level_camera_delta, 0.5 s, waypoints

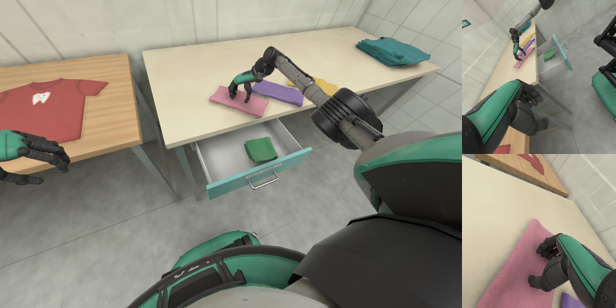R 65 447 611, 0 100 1, -91 0 41, 50, tips 14 15 125, 21 80 125, 4 79 125, -13 80 122, -27 82 109. L -392 334 156, 9 100 5, -79 10 -60, 35, tips 15 -22 124, 21 -72 125, 4 -72 125, -12 -72 122, -28 -75 109. Base. Head -23 49. Camera 1266, 5 83 56, 100 -6 0

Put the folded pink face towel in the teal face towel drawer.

R501505499499500500486t501507500i500492500m500491500r500491500l500489500 L500500501500500500499t500500500m500499500r500500500l500500500
